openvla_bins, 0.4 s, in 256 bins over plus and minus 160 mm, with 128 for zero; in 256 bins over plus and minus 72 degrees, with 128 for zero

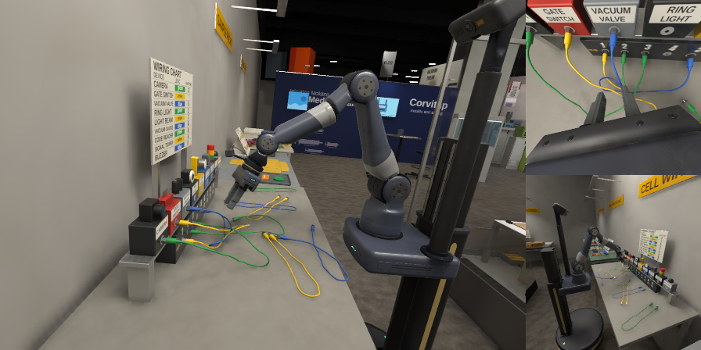R -106 90 842, -53 84 5, -36 -28 89, 30. Base. Camera 474, 9 -96 -26

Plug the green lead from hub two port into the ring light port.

141 132 215 130 110 124 71 128 128 128
